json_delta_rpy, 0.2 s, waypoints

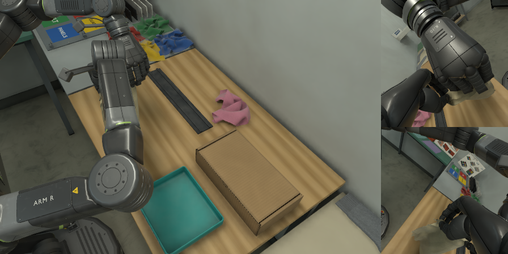R 413 30 252, 0 3 -100, 0 100 3, 0, tips 16 43 122, 20 58 125, 4 56 125, -13 51 122, -28 53 109. L 505 31 253, 0 -3 -100, 1 100 -3, 0, tips 15 -44 122, 19 -58 126, 4 -57 125, -13 -52 122, -28 -53 109. Base. Camera 278 -651 841, 36 55 -76, 84 -55 0

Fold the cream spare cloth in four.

{"right": {"position": {"x": 0.0, "y": 0.5, "z": -0.5}, "thumb": {"thumb_x": 2.3, "thumb_y": 23.7, "thumb_z": -12.3}, "index": {"index_x": -0.5, "index_y": -18.2, "index_z": -7.4}, "middle": {"middle_x": 0.7, "middle_y": -7.8, "middle_z": -3.8}, "ring": {"ring_x": 0.0, "ring_y": 0.8, "ring_z": 0.0}, "little": {"little_x": 0.0, "little_y": 0.4, "little_z": 0.0}}, "left": {"position": {"x": 0.1, "y": 0.1, "z": -0.1}, "thumb": {"thumb_x": 3.4, "thumb_y": -23.7, "thumb_z": -12.2}, "index": {"index_x": 0.7, "index_y": 18.3, "index_z": -7.3}, "middle": {"middle_x": 0.5, "middle_y": 8.2, "middle_z": -3.9}, "ring": {"ring_x": 0.0, "ring_y": -0.6, "ring_z": 0.0}, "little": {"little_x": -0.1, "little_y": -0.3, "little_z": 0.0}}, "base": {"forward": 0.0, "left": 0.1, "turn_left": 0.0}}
